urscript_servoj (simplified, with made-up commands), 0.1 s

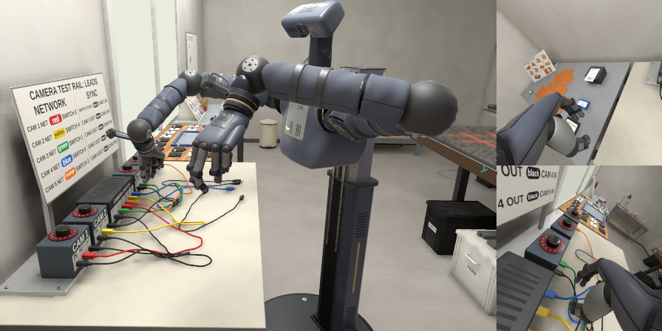R joints 99 23 -120 77 -87 103 -11, 561 -245 107, 7 -6 -100, -46 -89 3, 33, tips 14 23 124, 23 71 125, 6 71 125, -10 41 61, -22 39 56. L joints 130 72 -114 120 -109 87 -98, 495 362 300, 5 -6 -100, -82 -58 0, 33, tips 15 -22 124, 23 -71 125, 6 -71 125, -10 -40 66, -22 -39 59. Torso joints 679. Base. Camera 661 995 544, -34 -89 -31, -93 35 1
right: servoj([1.7269, 0.3940, -2.1001, 1.3374, -1.5268, 1.7964, -0.1882])
right: rq_move(166)
right: set_thumb([0.014, 0.023, 0.124])
right: set_index([0.023, 0.071, 0.125])
right: set_middle([0.006, 0.071, 0.125])
right: set_ring([-0.010, 0.041, 0.061])
right: set_little([-0.022, 0.039, 0.056])
left: servoj([2.2694, 1.2583, -1.9813, 2.0907, -1.8967, 1.5219, -1.7174])
left: rq_move(166)
left: set_thumb([0.015, -0.022, 0.124])
left: set_index([0.023, -0.071, 0.125])
left: set_middle([0.006, -0.071, 0.125])
left: set_ring([-0.010, -0.040, 0.066])
left: set_little([-0.022, -0.039, 0.059])
set_torso([0.679])
set_base([0.000, 0.000, 0.0000])

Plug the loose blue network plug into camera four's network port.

right: servoj([1.7384, 0.4553, -2.0691, 1.4364, -1.4114, 1.8515, 0.0450])
right: rq_move(165)
right: set_thumb([0.015, 0.022, 0.125])
right: set_index([0.024, 0.071, 0.125])
right: set_ring([-0.010, 0.040, 0.065])
right: set_little([-0.021, 0.039, 0.059])
left: servoj([2.2658, 1.2572, -1.9836, 2.0912, -1.9004, 1.5185, -1.7143])
left: set_thumb([0.015, -0.022, 0.125])
left: set_index([0.024, -0.070, 0.125])
left: set_little([-0.021, -0.040, 0.058])
set_torso([0.680])
